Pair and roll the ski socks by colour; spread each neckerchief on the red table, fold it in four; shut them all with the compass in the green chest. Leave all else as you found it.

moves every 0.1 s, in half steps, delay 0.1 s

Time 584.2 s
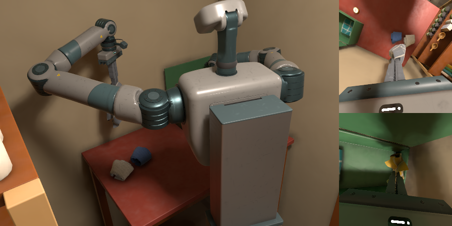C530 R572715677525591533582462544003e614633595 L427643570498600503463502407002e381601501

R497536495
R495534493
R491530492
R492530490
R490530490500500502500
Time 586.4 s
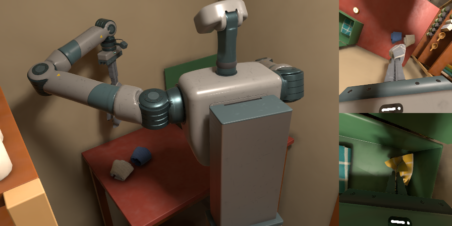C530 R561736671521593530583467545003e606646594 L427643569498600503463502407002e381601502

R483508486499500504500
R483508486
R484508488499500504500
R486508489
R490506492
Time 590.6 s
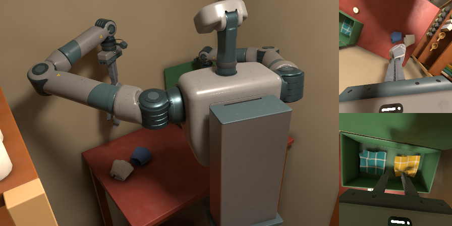C530 R543707656502599514586492550045e611632596 L427643570498600503463502407002e381601502

R504462482496492499504 L536496524
R505444477495488497500 L553496540
R506438473493486496500 L563496550502500500500
R507440469493484496500 L570496556
R503446466493482496500 L573496561
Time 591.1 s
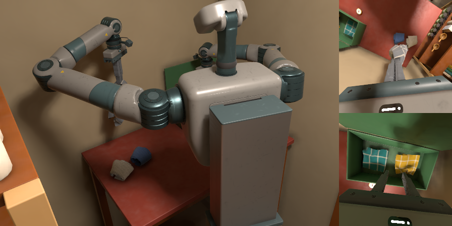C530 R544700653502599512583492555049e612628596 L434642575498600503463502407002e385600509

R502458462493480496500 L579496562502500498500
R500470455493478496500 L580496564e554486579
R499476449493476496500 L580496566504500499500
R496482442495474497500 L580496566
R497484440495472497500 L578494564504500499500
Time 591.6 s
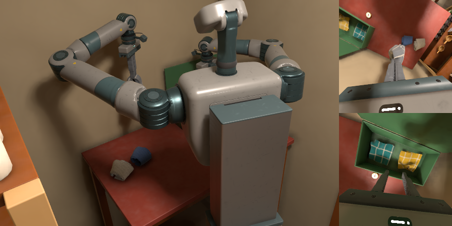C530 R544691645503600507574493566049e615624596 L449642588499600504463503407002e395597525

R495486438494470499500 L575496559
R493488437492470498500 L568496556502500498500
R492488441494472499500 L561496550
R493490449495476497500 L552496542
R495490458497482497500 L544496534502500498500
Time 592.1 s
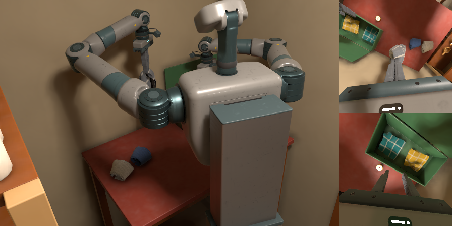C530 R542689633504600504559494580049e618622596 L464642601499600505463504407002e407595538

R498494471496488499500 L528498520
R499496484498494500500 L514498509
hold
L502498498502500500500
hold
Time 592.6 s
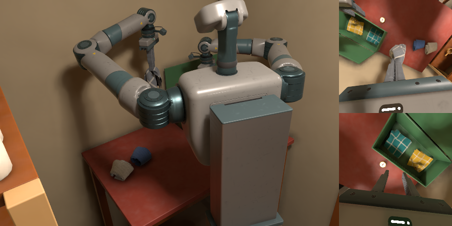C530 R542688628504600503552495585049e619622596 L469641606500600506464505407002e412595543

hold
hold
hold
R498498498 L499498496
hold
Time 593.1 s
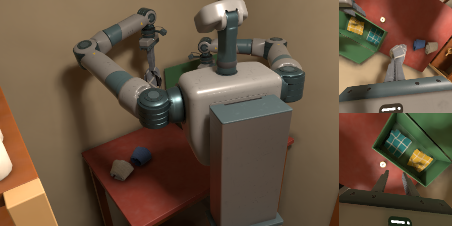C530 R542688628505600503552495585049e618622596 L469641606500600506463506407002e412595543

hold
R498498498
L500498498
hold
hold
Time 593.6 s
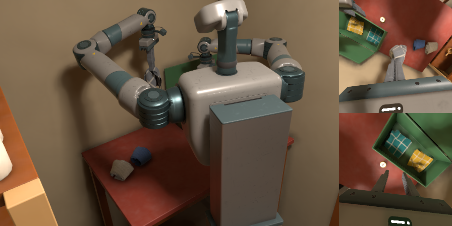C530 R541688628505600503552495585049e618622596 L469641606500600506463506407002e412595543

hold
hold
B495498507
B485493521
B473486539
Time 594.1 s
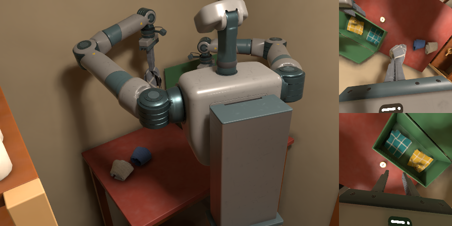C530 R541688628505600503552495585049e618622596 L469641606500600506464506407002e411595542

B463480554
R504490489 B456477564
B453475569
B454475568
B458477562
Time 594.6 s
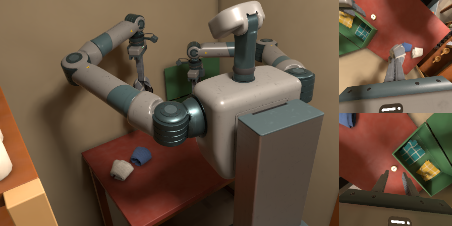C530 R523687608504600504534495594049e605622592 L457641572498600506482506402002e413595499

B466482550
B477488535
B490495517
hold
hold
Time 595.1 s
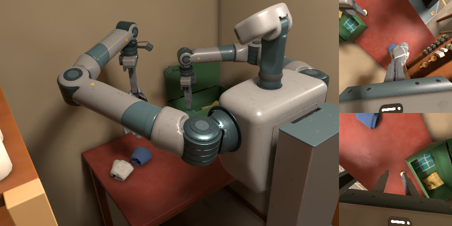C530 R513687591503600505519495598049e595622588 L453641545497600506498506400002e420595467

hold
hold
hold
hold
hold
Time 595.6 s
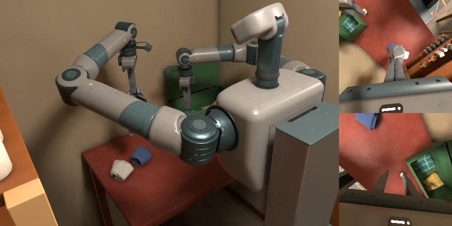C530 R512688591503600504519495598049e595622588 L452641546497600506498506400002e420595467

hold
hold
hold
hold
hold
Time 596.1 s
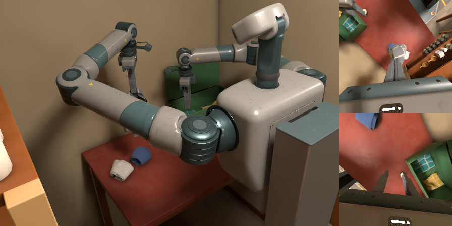C530 R512688592503600504519495598049e595622588 L452642547498600506498506400002e420595467

hold
hold
hold
hold
hold
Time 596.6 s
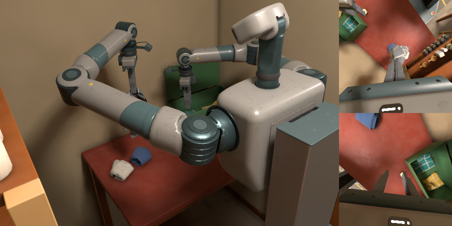C530 R512688592503600504519495598049e595622588 L452641546498600506498506400002e420595467

hold
hold
hold
hold
hold
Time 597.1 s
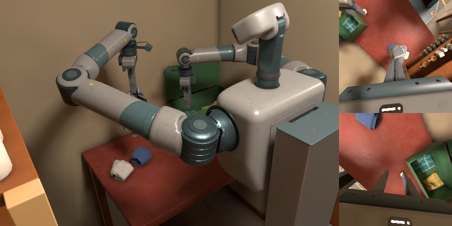C530 R512688591503600504519495598049e595622588 L452641546498600506498506400002e420595467

hold
hold
hold
hold
hold
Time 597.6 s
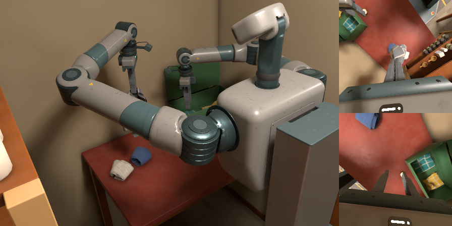C530 R512688591503600504519495598049e595622588 L452641546498600506498506400002e420595467

hold
hold
hold
hold
hold
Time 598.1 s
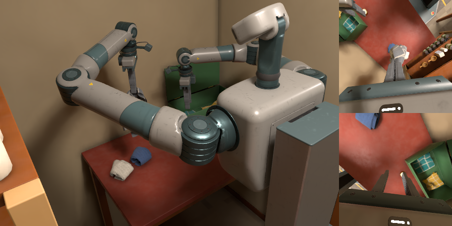C530 R512688591503600504519495598049e595622588 L452641546498600506498506400002e420595467

hold
hold
hold
hold
R495496487500498508500
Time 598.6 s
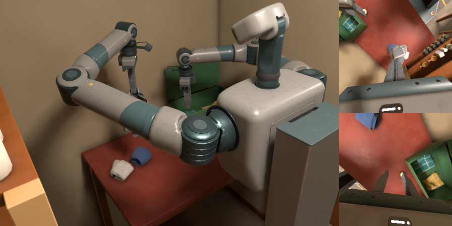C530 R512688591503600504519495598049e595622588 L452641546498600506498506400002e420595467

R487496475499496516500
R482494461499494524500
R479492455498492528500
R474492449497492532500
R473492447499492534500
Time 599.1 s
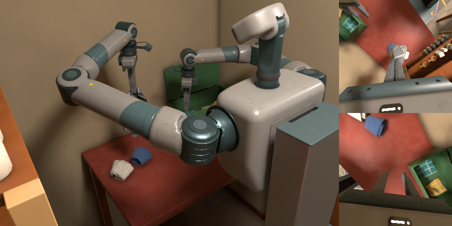C530 R509687586490599504516498599049e600624588 L452641546498600506498506400002e420595467

R470492442498490536500
R468492440500490539500
R466490437499490541500
R467490436499490541500
R467490436501490541500
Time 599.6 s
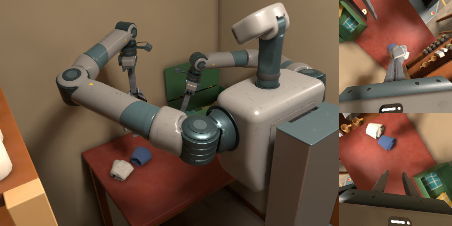C530 R502686574464593502509502600049e609630589 L452641546498600506498506400002e420595467

R467490436501490541500
R466490437502490539500
R466490439502490539500
R470490442502492537500
R471492445503492535500e523546489
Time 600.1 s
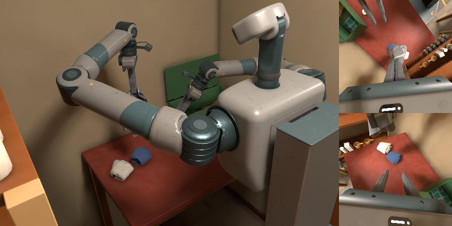C530 R495684562440580500502502600049e616639587 L452641546498600506498506400002e420595467

R475490447503494533500
R477492454501494531500
R480492459502494527500
R482494468502496521500
R489496477501498515500
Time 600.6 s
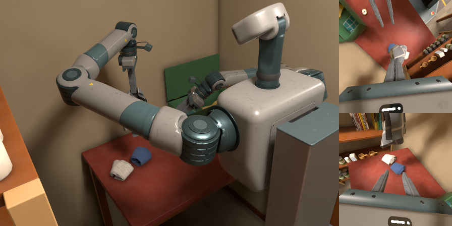C530 R490683552424565498497500600049e620649584 L452641546498600506498506400002e420595467

hold
hold
hold
hold
R500492500502498502500 L502498498500490500500
R495486503501498504500 L502498498500482500500
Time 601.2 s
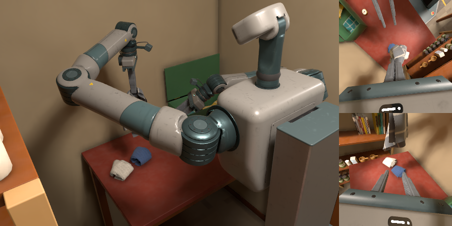C530 R489683550421561497497500600049e620653583 L452641546498600506498506400002e420595467

R493478505501496506500 L502498498500472500500
R491474504498496508497 L502498498500466498500
R490472506498496510500 L502498498500462498500
R490470506498496510500 L502498498500458498500
R490470506499494512500 L502498498500456500500
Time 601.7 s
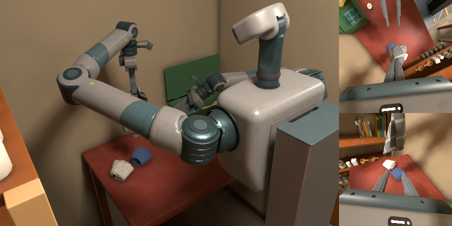C530 R488680551419559496495500600046e621652583 L452641547497600505514506401002e420594467

R489468506499494512496 L502498498498454500500
R488468508499494512500 L502498498500452500500
R488466508499494512500 L502496498500452498500
R488464508499496512500e503488503 L502496498500450500500
R488464508499496512496e503488503 L502498498500452500500
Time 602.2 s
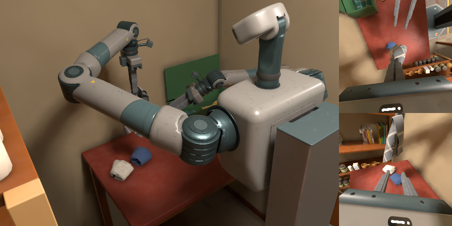C530 R485673553415551491490501600042e623651584 L452642547496600504547505412002e421593468

R488466508499496512500e503484505 L502498498500452500500
R488468508499494512500e502490502 L502498498500454500500
R489470506499494512500e502492502 L502498498500456500500
R489472506500496510497 L502498498500458500500
R491474504500496510500 L502498498502462500500
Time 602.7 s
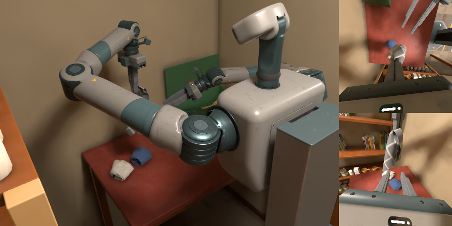C530 R483667555411545489487500599038e624648584 L452641547495600502572505431002e422592469

R491474504498498510500 L503498497502466500500
R493478503498498508500 L503498497502470500500
R493480503499498506500 L503498497500476500500
R496488499501498504500 L502498498500484500500
hold
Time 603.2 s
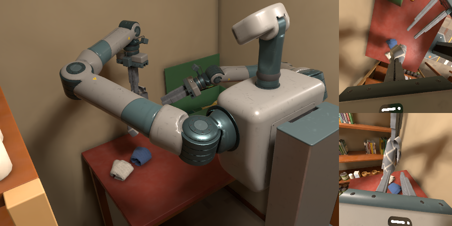C530 R480662557409538486485500599035e624647584 L453641547495600502588505453002e422591470

hold
hold
hold
R500498498
hold
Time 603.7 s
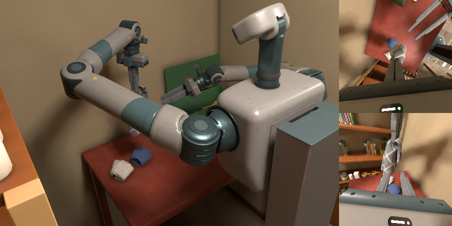C530 R480661557408537486484500599035e624647584 L453641547495600501590505456002e423591470

hold
hold
hold
hold
R487502495500500500497
R473508492
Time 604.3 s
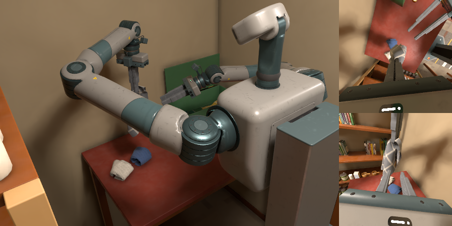C530 R480661557408537486484500599035e624647584 L453641547495600501590505456002e423591470

R455514490500500500496
R447518489500500500495
R441520487e437520497
R439520487500500500496e435516496
R443518488e438516495
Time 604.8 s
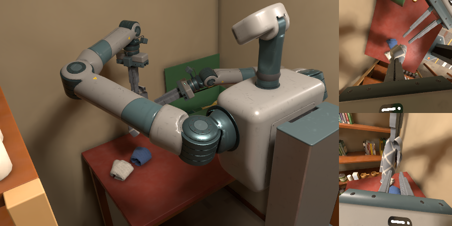C530 R472664556408537485484500599027e615651584 L453641547495600501590505456002e423591470

R449516489500500500496e444514494
R459512491e456512495
R471508494e466506497
R485504495
hold
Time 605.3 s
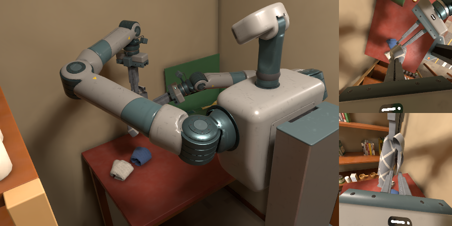C530 R461668554408537485484500599019e605654583 L453641547495600501590505456002e422591470

hold
R500498498500502500494
hold
hold
hold
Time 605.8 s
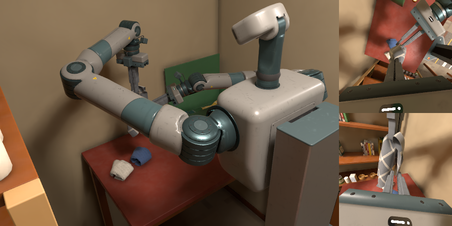C530 R460668554408537486484500599013e604654583 L453641547495600501590505456002e422591470

hold
R502498498500500500495
hold
R502498498502500500497
hold
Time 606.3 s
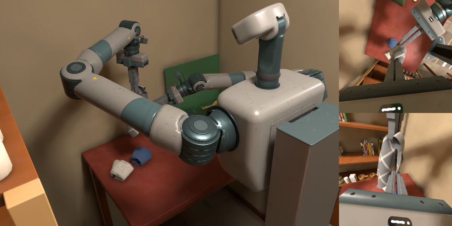C530 R460668554408537486485500599006e604654583 L453641547495600501590505456002e422591470

hold
hold
hold
hold
hold
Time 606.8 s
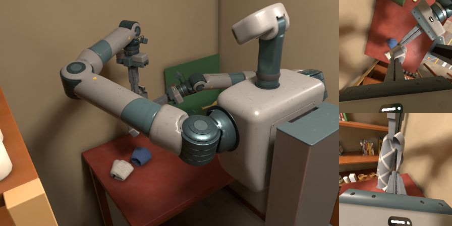C530 R460668554408537486485499599002e604654583 L453641547495600501590505456002e422591470

R516480501499498496500 L506494499500500498500
R531460507500496492500 L510490500503500497500
R548438514501494486500 L516486503503500495500
R558428517501492484500 L520484504503500495500
R564418518502492482500e538390525 L521484507504500493500
R565416520500490480500 L521484507506500493500
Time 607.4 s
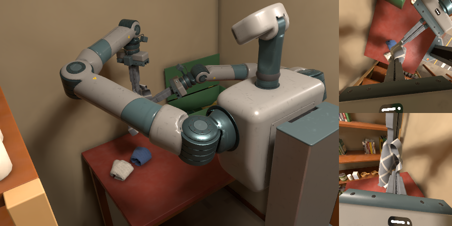C530 R466660556411543484482500598002e608644586 L455640548497600502590504456002e423591470

R561418519500490480500 L521484507506500493500
R558426517500490482500 L518484504506500493500
R548438513501492484500 L516486503
R539452510503492486500 L510488502503500495511
R525466507503494488500 L506490499503500495500
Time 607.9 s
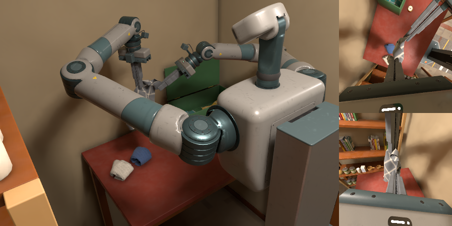C530 R479645561419554479476502597002e616625589 L458637549502600506590501456002e423590470

R515478505504496491500 L501494496503500495524
R508486502504496493500 L495494493
R504490499504496493500 L493496492503500497513
R506492501504496493500 L492496490
R508492502504496493500 L490496490503500497500
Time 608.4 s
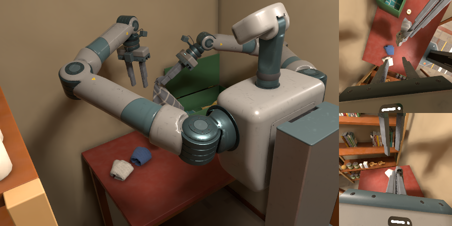C530 R482640562423560477473502596002e616620589 L458636549505600508590499456050e422591469

R513492507506496489500 L485496486503500497500
R519492508507496485500 L481496484505500497500
R526492514511494480500 L474496478505500495500e482504470
R533492517512492474500 L469496473505500495500
R540492523515492470500 L466496470505500495500
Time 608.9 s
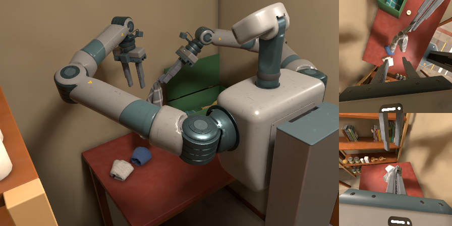C530 R485639564429567478470500596002e614615589 L455635547507599510590498456050e419592464

R544492526515492468500 L470496469507500495500
R544492526515492468500 L475496474509500496500
R544492526515492468500 L484498478510500494500
R540492523515492468500 L497504487511500494500
R538492523515492470500 L512512492514500493500
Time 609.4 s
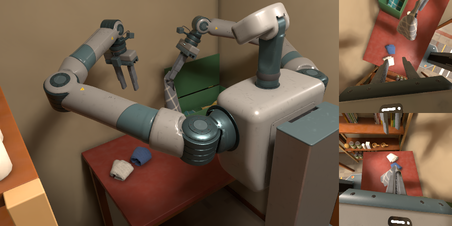C530 R492638569444581481465498594002e611606589 L449635542511598515590497456050e414594455

R534492522514492472500 L527524500518498492500
R534492522514492472500 L542534503523498489500
R534494524514492472500 L556548508527498487500
R534494524514492472500e470458489 L565558510532498486500
R534494524512492472500e468462489 L575566512534498485500
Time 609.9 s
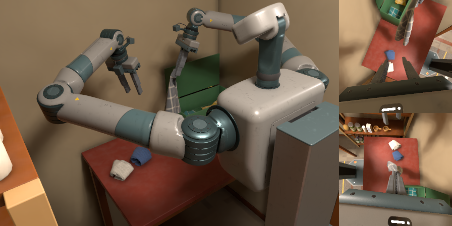C530 R499637574463592487459496591002e605597587 L453639542516595526590497456050e410600448

R533494526512492472500 L581572515536498485500
R532492523512492474500 L584576518536498485500
R530494523512492474500 L586578519536498483500
R528494522511492476500 L586578519536498483500
R526496522511492476500 L584574516536498483500
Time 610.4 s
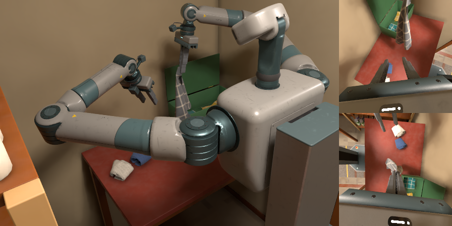C530 R506636580484599495453497588002e600590585 L470656546524583551591499458050e407615442

R524494520509494479500 L579570515534498487500e505590495
R523494517508494481500 L573562514529498488500e508588500
R521494515508496483500 L563552512525500489500e510580500
R518498512507496485500e482480490 L554542508521500490500e511572498
R513498507e488482491 L534526505514500493500
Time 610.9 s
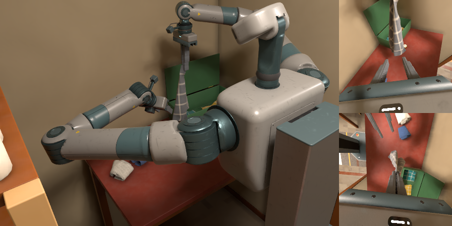C530 R510635584498600500448499586002e595586583 L485670549530567568591500459050e408633441

hold
R504496499500498498500
hold
hold
hold
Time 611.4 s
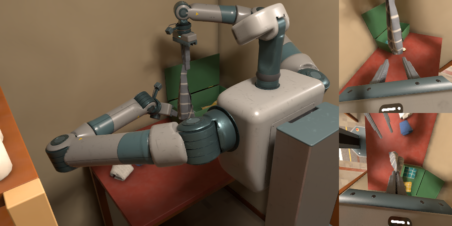C530 R512635585503600502447500585002e594584582 L489674550532562572591500459050e409639440

hold
hold
hold
hold
hold
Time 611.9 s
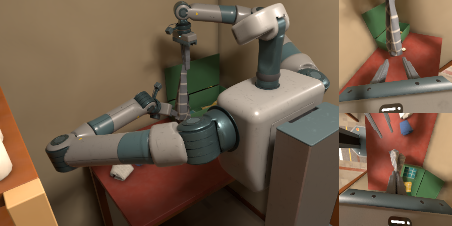C530 R512635585503600502447500585002e594584582 L489674550532562572591500459050e409639440

hold
hold
hold
hold
hold
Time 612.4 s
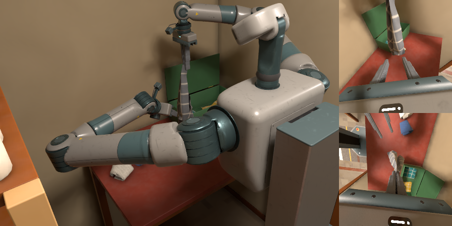C530 R512635585503600502447500585002e594584582 L489674550532562572591500459050e409639440

hold
hold
hold
hold
hold
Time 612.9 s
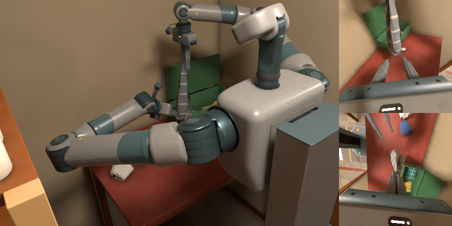C530 R512635585503600502447500585002e594584582 L489674550532562572591500459050e409639440

hold
hold
hold
hold
hold
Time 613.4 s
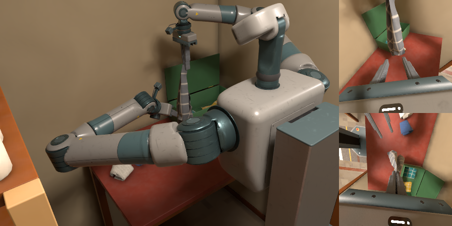C530 R512635585503600502447500585002e594584582 L489674550532562572591500459050e409639440

hold
hold
hold
hold
hold
